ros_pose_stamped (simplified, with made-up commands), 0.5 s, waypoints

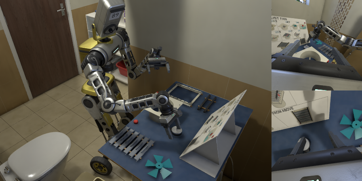R 608 -362 939, 40 -11 -91, -28 -96 0, 78. L 426 -53 1106, 41 -91 -10, -91 -41 -1, 110. Base. Camera 722 -1214 1810, -30 76 -58, 94 35 -1
right_pose: {position: {x: 0.6085, y: -0.3616, z: 0.9388}, orientation: {x: 0.968, y: -0.138, z: 0.209, w: 0.029}}
right_gripper: {position: 0.0780}
left_pose: {position: {x: 0.4264, y: -0.0534, z: 1.1056}, orientation: {x: 0.619, y: -0.406, z: 0.567, w: 0.361}}
left_gripper: {position: 0.1100}
base: {forward: 0.0000, left: 0.0000, turn_left: 0.000}

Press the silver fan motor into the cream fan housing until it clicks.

right_pose: {position: {x: 0.6090, y: -0.3129, z: 0.9449}, orientation: {x: 0.894, y: -0.397, z: 0.189, w: 0.085}}
